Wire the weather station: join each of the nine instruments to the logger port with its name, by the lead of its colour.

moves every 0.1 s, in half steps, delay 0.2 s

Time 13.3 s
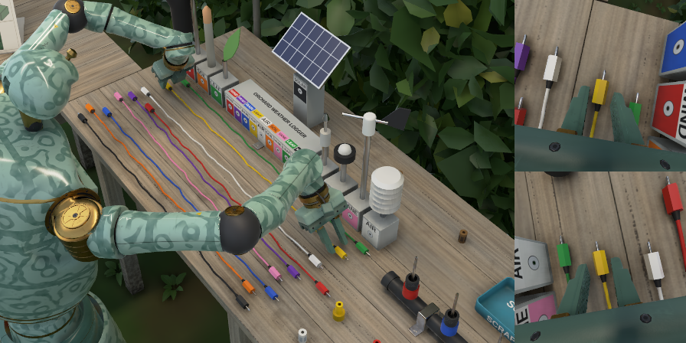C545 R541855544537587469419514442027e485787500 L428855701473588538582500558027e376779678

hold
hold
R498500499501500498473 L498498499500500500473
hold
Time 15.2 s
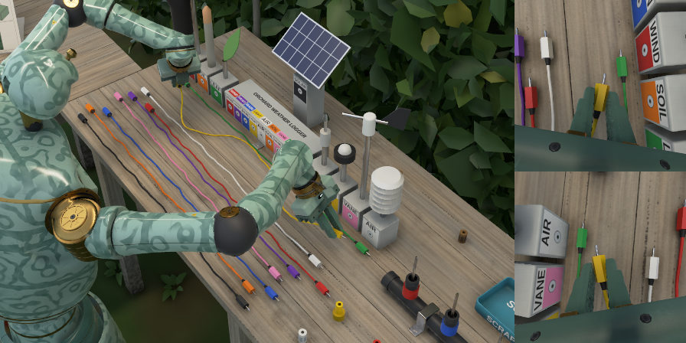C545 R539844549546587480443511419015e484782495 L439845689486588545596500528015e379771674

R487488523498464499500 L542486447498536499500
R487490523498464499500 L542490447500536500500
R487492523498462501500 L544492446500536500500
R487494523498462501500 L544494446499538498500
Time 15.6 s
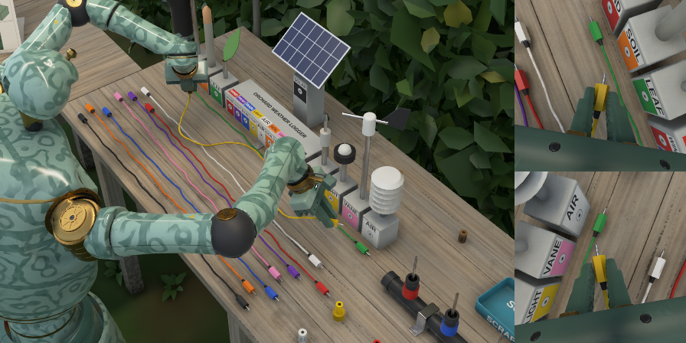C545 R536841554550586491468509406015e483780493 L448841678499588547600501500015e383768670

R487496523496464501500 L542496445499538498500
R487496523496464501500 L542498447500536500500
R487500523498462501500 L542500445500536500500
R485502523498464501500 L542502445500538500500
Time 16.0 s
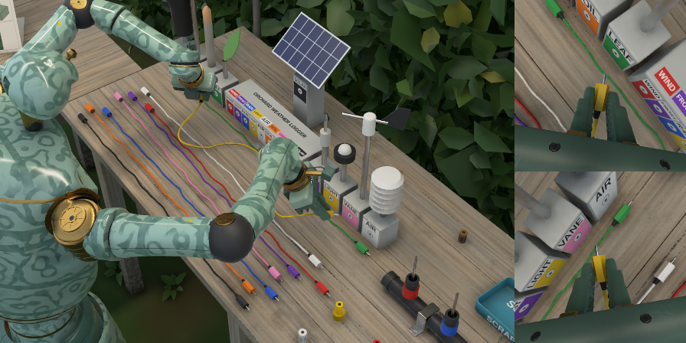C545 R534840559550586503495506400015e482780490 L458840666513588545596500472015e387768667

R485504523496464499500 L542504445500538500500
R485508523496464499500 L542508445499536498500
R485512523498464501500 L542512445499536498500
R485514523498464501500 L540516445500536500500
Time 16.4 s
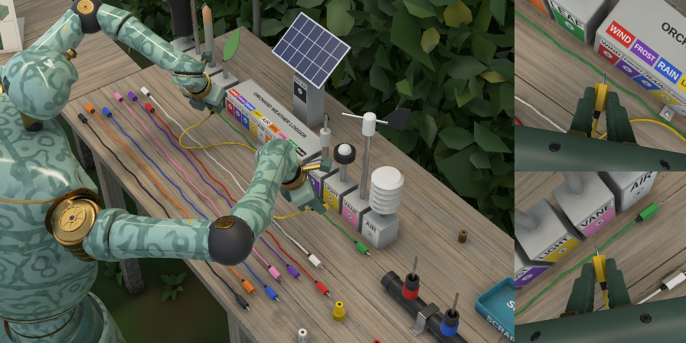C545 R531840564548587514523503403015e482781489 L467841654524588540584501446015e392769662

R488516522498464501500 L539518449500536500500
R492520521498470501500 L538522461499530498500
R500524521498478499500 L534524476499522498500
R504522516498488499500 L522522487500512500500
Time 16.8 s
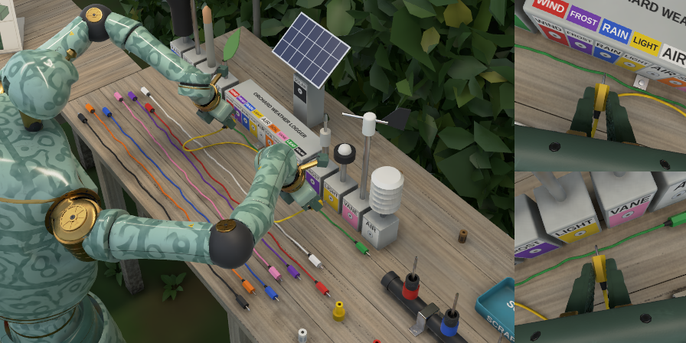C545 R528844570542587524549501413015e482783489 L476844642534589532567501425015e398773659

R506514510 L513516497
R503506503500498500500 L506506502
hold
hold
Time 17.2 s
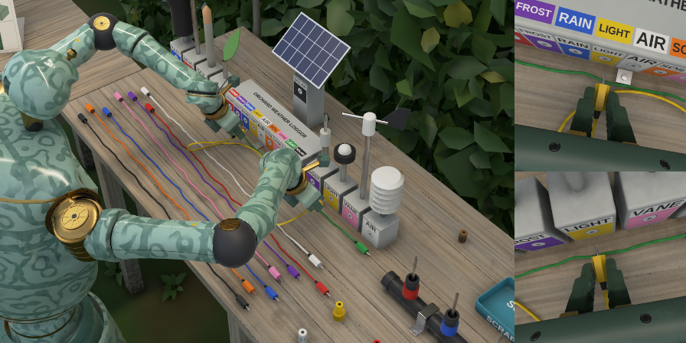C545 R529848573539588527558500418015e483785491 L482849639537589528559501419015e401777656

L498500499500502500500
R500498500
hold
R499498502 L499498502
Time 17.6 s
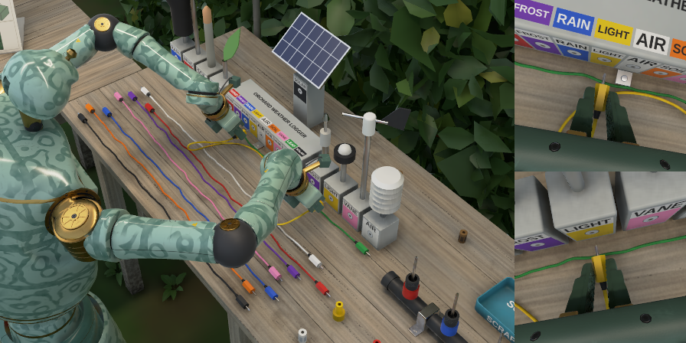C545 R529849573539588528558500419015e483785491 L482850639537589527558501418015e401777656

R506502508 L507502510501500498500
R515504514 L514506518501500496500
R515502514 L514504518
R512500510 L511500511
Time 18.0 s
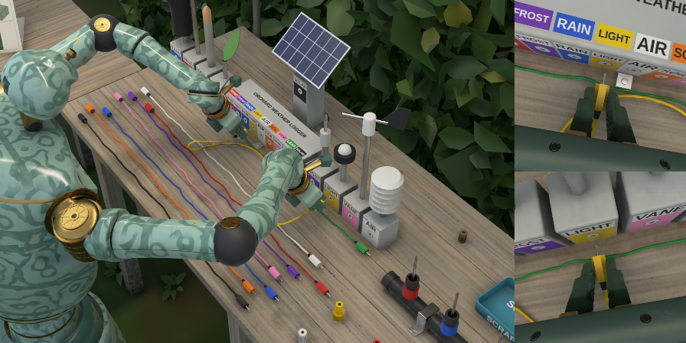C545 R531849574539588528558500419015e484785492 L483850640538588527558500418015e401778657

R510498507 L510498507
R509498507 L510498507
R507498506
hold
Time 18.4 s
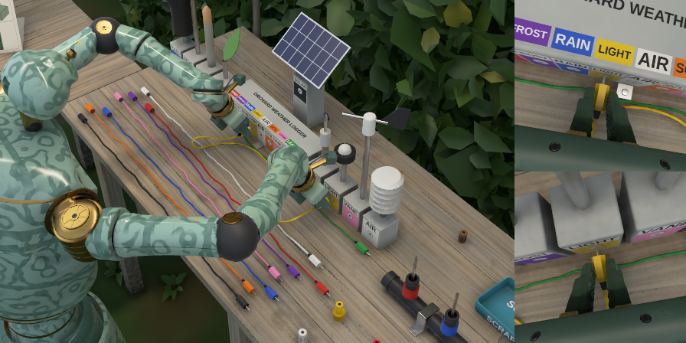C545 R533850576539588528558500419015e484786496 L486851643538588527558500418015e402780656

hold
R512498510 L513500512
R521498514 L520500518
R526498518 L524500519
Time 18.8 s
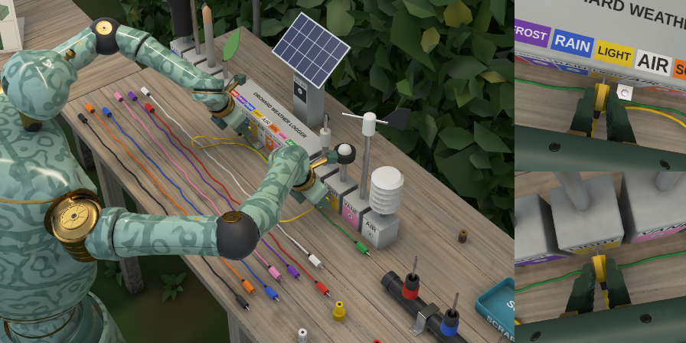C545 R533850577538588527558500419015e484786497 L486851643538588527558500418015e402780656

R528498520 L529500523
R528498520 L529500523
R522500517 L520500516
R507498506 L508500508
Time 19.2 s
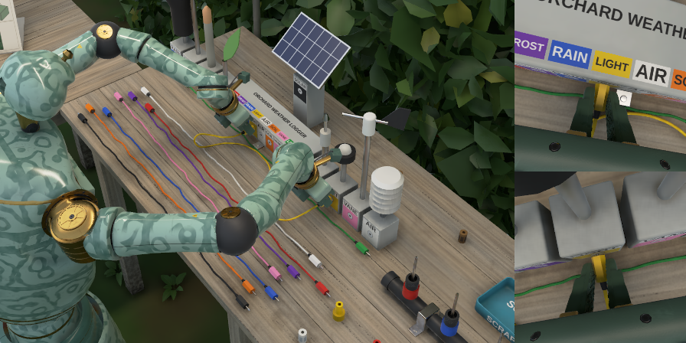C545 R535849578537589526558500418015e485786500 L488851644536589526558500419015e403782655

R497498497 L498500499
R495498496 L496500499
hold
L498498501
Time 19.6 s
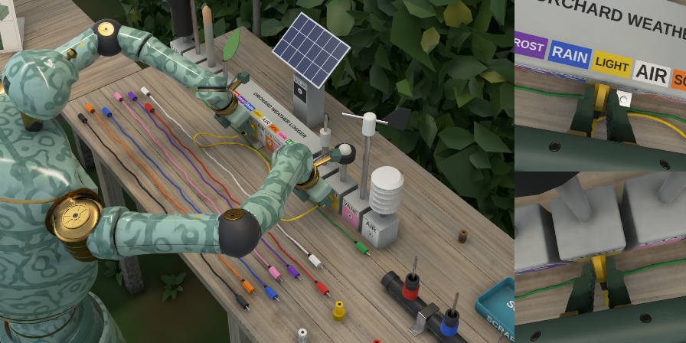C545 R536850578539588527558500419015e485786498 L488851644538588527558500418015e403781656

hold
R496498499500500500512 L496498501501500498512
hold
L498498499
hold
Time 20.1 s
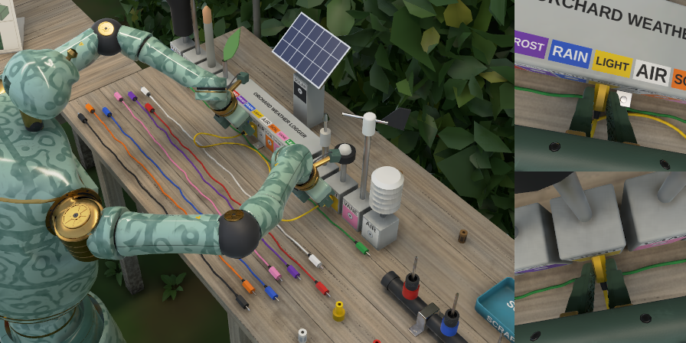C545 R536850578539588528558500419017e485786498 L488851644539588527558500418028e402780656

R498496499 L499498498
R493486496 L493488496
R490474491 L487476494500498500500
R487466486502506499500e493478481 L478466496500494500500
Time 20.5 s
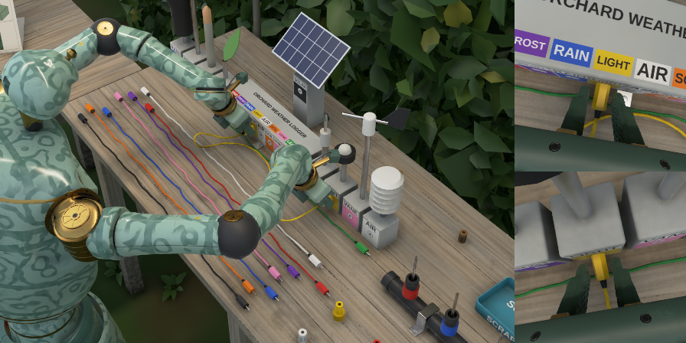C545 R535850578539588528558500419027e485786498 L488851644539588527558500418027e402780656

R488464482504514499500 L471462500501488498500e482474512
R495472480507522498500 L463470515499478496500
R503486482509528498500 L459484528497470495500
R507494481509534498500 L459492536497466495500
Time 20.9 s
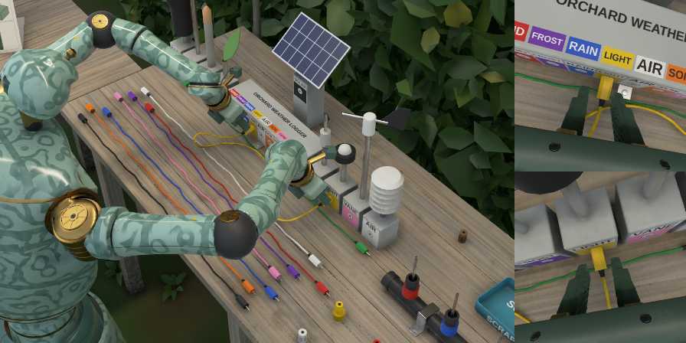C545 R533843575541587527554501416027e483782494 L483844644539587529561499421027e399775658

R509496482509534496500 L460494539500466494500
R510496480510534494500 L460496539500466494500
R510496480509536496500 L460498539500464494500
R510498480509536496500 L462498541500464494500
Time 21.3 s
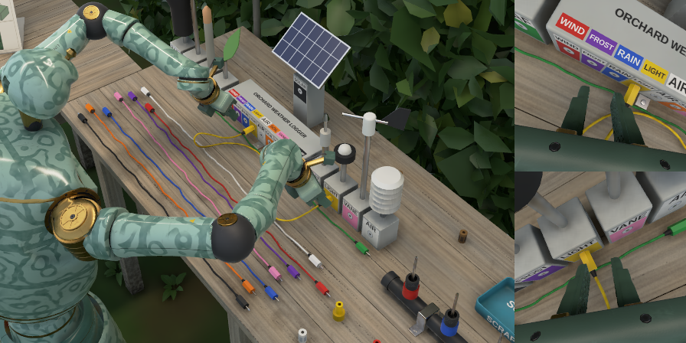C545 R534841571548585522533506406027e483782492 L475842651535586537578495438027e394772662

R510498480509536496500 L464498542498466493500
R510498478509536496500 L464498542497466495500
R510498480510534494500 L463498544499464496500
R508500479510534494500 L464498542500464494500
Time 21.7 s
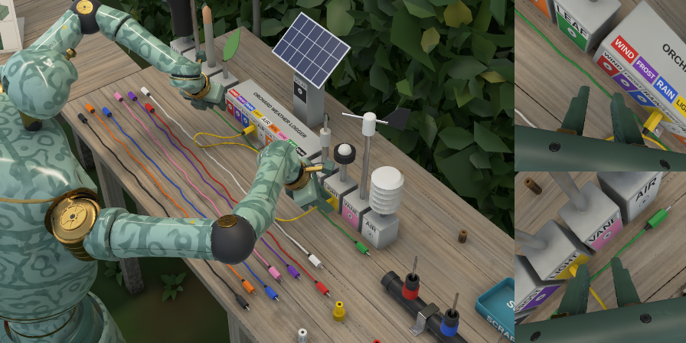C545 R537841566556582514506513401027e483782491 L467841660529585544591490461027e390771666

R508500479511534497500 L464498542500464494500
R508500479511536497500 L465498544500466494500
R508500479509536496500 L467498543498466493500
R508500479509534496500 L467500543498464493500
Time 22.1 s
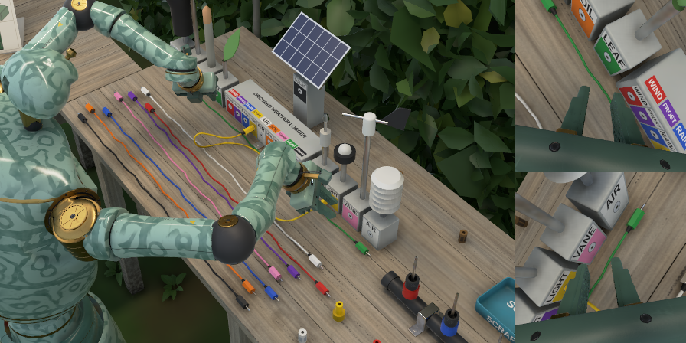C545 R539841562561579505481521404027e483783492 L459841669520584550598485487027e385770669

R508498479509534496500 L467500545500464494500
R508500479509536496500 L467500545500464494500
R508500479509536496500 L469500545500466494500
R508500479510536494500 L469502545500466494500
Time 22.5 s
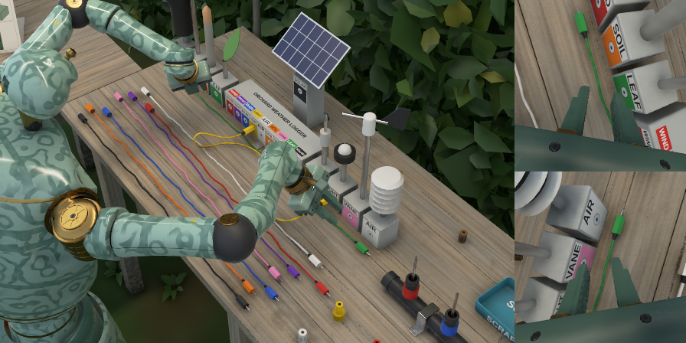C545 R541841557563578495457529414027e483783493 L452841679510584553597479514027e382770672

R506502479510534494500 L471500546498464493500
R506502479509532496500 L473500544498466493500
R505502481509530498500 L476500541499470496500
R504500487507524498500 L483500531501478496500
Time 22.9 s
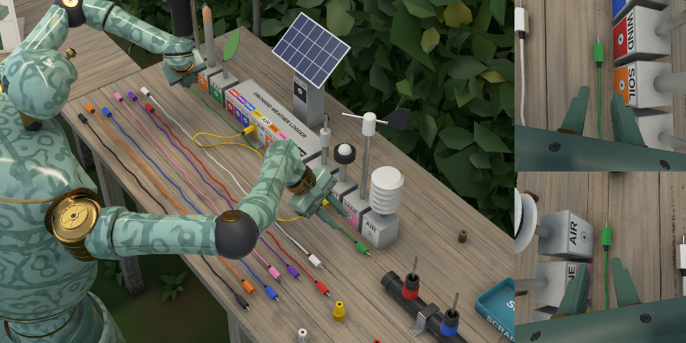C545 R542842553562576483437536431027e484784495 L445842689500584554589475539027e378772675

R503500490503516497500 L488500520501484496500
hold
R499498498500502500500 L498498501500498500500
L498498499
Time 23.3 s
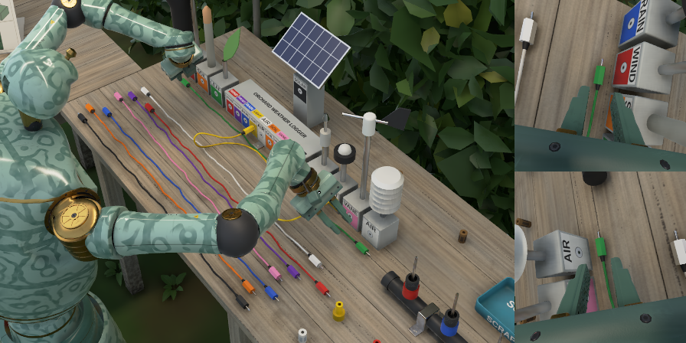C545 R544842550560576476426541446027e484784497 L442842696494585553579472554027e377773676

hold
R500502500 L499502502
R509512496 L498512508
R521524493 L498524514
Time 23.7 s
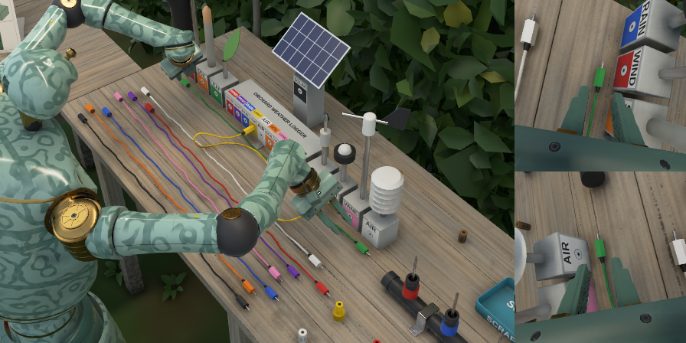C545 R544842550560577476426541447027e484784497 L441842697493585553579472555027e377773676

R530536488 L496538522
R537544485 L494546528
R533542486 L494544528
R525532490 L496536524500500500500
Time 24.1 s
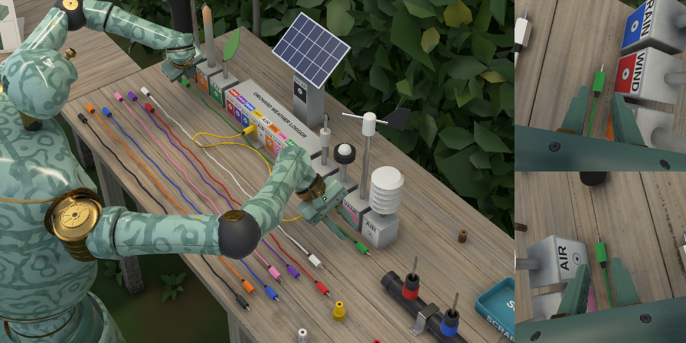C545 R548847548559577476426541447027e485788498 L441847700493585553579472555027e377776677

R517520492 L498524516
R508512494500500500492 L498514508500500500492
R503506497 L499504502
L500504500
